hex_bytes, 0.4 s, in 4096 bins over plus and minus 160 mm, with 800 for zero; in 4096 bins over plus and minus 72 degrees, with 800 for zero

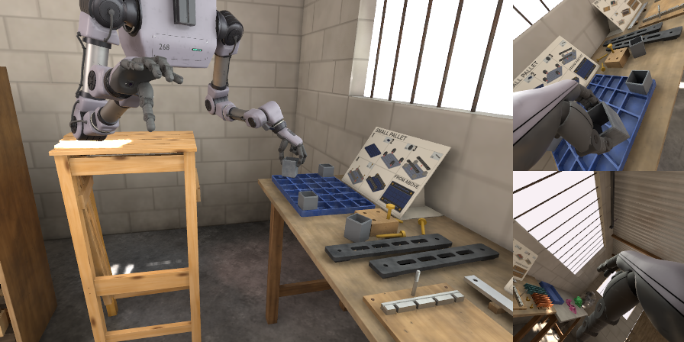R -180 57 579, 53 56 -63, 51 -81 -29, 96, tips 15 -12 123, 26 105 124, 5 106 125, -16 106 122, -40 102 103. L 151 336 1163, 0 100 0, -94 0 33, 50, tips 14 -12 124, 23 -77 125, 5 -78 125, -12 -43 55, -28 -40 51. Base. Camera 482, 1 31 95, 100 -3 0

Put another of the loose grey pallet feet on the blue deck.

8008008008008008000008008008008008008008008008008008008008008008003FB9F299C7FC7F3604A16800800800800800800800800800800800800800800800800800800
